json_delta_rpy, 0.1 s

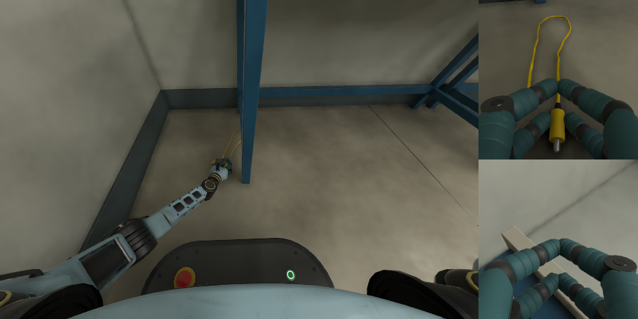R 395 -172 785, 51 60 61, -1 -71 70, 0, tips 19 -4 129, 19 6 130, -19 5 130, -19 -5 130. L 628 49 28, 88 -31 -36, -33 -94 0, 0, tips 19 6 131, 19 -7 132, -19 -14 132, -19 13 132. Base. Head -2 52. Camera 126 -3 701, 61 -2 -79, -4 -100 0

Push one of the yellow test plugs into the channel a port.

{"left": {"position": {"x": 0.0, "y": 0.9, "z": 8.3}, "thumb": {"thumb_x": 0.0, "thumb_y": -3.3, "thumb_z": -2.4}, "index": {"index_x": 0.0, "index_y": 5.4, "index_z": -3.2}, "middle": {"middle_x": 0.0, "middle_y": 4.9, "middle_z": -3.5}, "ring": {"ring_x": 0.0, "ring_y": -4.9, "ring_z": -3.6}}}
